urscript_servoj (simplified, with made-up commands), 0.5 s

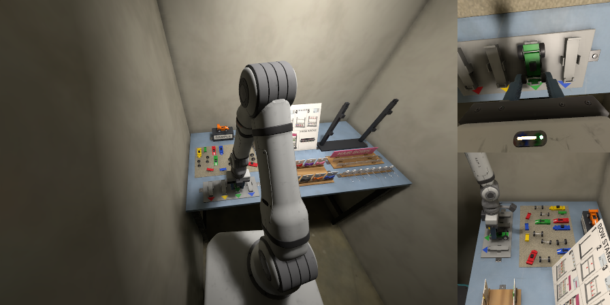R joints -13 33 135 -1 13 9, 412 79 841, -1 -1 -100, 7 -100 0, 43. Torso joints 532. Base. Head -3 48. Camera 3 146 1563, 67 -3 -74, -5 -100 0
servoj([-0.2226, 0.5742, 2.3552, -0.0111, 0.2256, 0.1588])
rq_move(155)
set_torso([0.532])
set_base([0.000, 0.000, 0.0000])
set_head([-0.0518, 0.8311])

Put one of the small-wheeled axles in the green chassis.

servoj([-0.2220, 0.6041, 2.3515, -0.0120, 0.1988, 0.1592])
rq_move(178)
